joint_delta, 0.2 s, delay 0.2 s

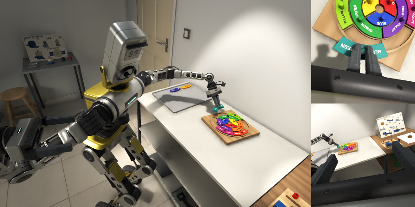R joints 128 130 -60 113 -25 85 -27, 162 -398 451, 73 68 -7, 68 -73 3, 110. L joints 43 77 -40 73 -77 63 -42, 506 513 97, 52 -28 -81, -47 -88 1, 10. Torso joints 319. Base. Camera 517 -623 786, -34 76 -55, 91 42 3

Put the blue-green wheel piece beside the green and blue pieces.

R500501500500500500500500 L616374484318481647274490 B500500500
